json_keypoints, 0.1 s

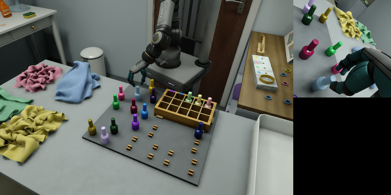R 386 62 889, 0 0 -100, 83 -56 0, 24, tips 13 21 104, 20 58 106, 6 57 105. Base. Camera 948 589 1439, -59 -50 -64, -65 76 1
{"arm": {"points": [385.9, 62.6, 1008.8, 367.7, 74.5, 888.8, 403.8, 50.0, 888.8], "thumb": [12.7, 21.2, 104.4], "index": [20.1, 57.5, 105.6], "middle": [5.6, 57.3, 105.2]}, "base": [0.0, 0.0, 0.000]}

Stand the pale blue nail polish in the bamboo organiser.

{"arm": {"points": [385.3, 63.3, 1008.4, 367.4, 75.0, 888.3, 403.3, 50.5, 888.4], "thumb": [13.0, 21.4, 104.4], "middle": [5.6, 57.1, 105.2]}, "base": [0.0, 0.0, -0.001]}
